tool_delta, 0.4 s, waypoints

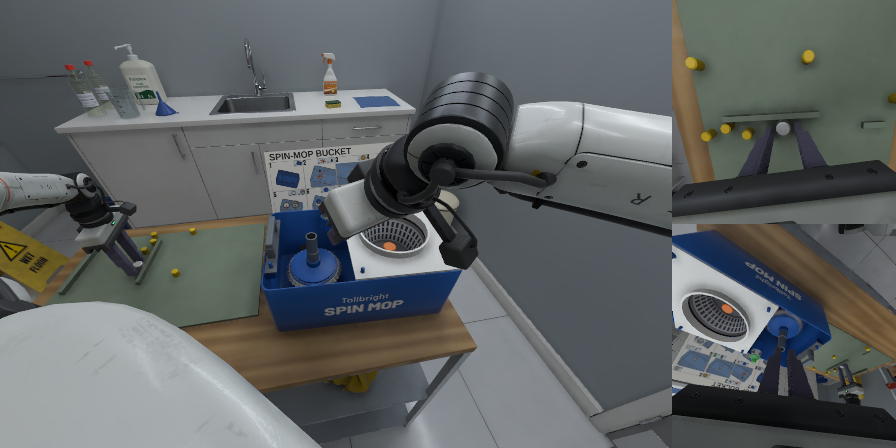R 7 275 300, -31 82 49, -85 0 -53, 12. L -579 541 459, 0 100 0, 26 0 -97, 39. Base. Head 34 40. Camera 567, 0 65 76, 100 0 0

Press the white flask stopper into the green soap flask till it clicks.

R500500500 L500500500500500500474 B500500500
